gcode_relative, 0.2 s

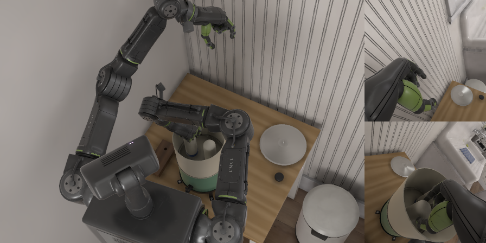R 406 42 312, 1 1 -100, 28 -96 0, 24, tips 14 21 124, 14 74 125, 6 44 63, -10 41 57, -21 41 51. L 581 -33 649, -5 -27 -96, -68 71 -17, 33, tips 15 -14 124, 15 -80 126, 6 -43 74, -10 -40 66, -21 -39 60. Base. Camera -293 -366 1771, 44 26 -86, 36 -93 -10

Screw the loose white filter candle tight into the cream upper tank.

T1 G91 G1 X0.0 Y0.0 Z0.0 A0.0 B0.0 C0.0 S8.4
T1 M100 (thumb) 0.4 -4.5 0.6
T1 M100 (index) 0.0 3.3 0.6
T1 M100 (ring) 0.0 1.6 -0.6
T1 M100 (little) -0.5 1.3 -1.1
T2 G91 G1 X-0.2 Y-0.4 Z0.1 A0.0 B0.0 C0.0 S32.5
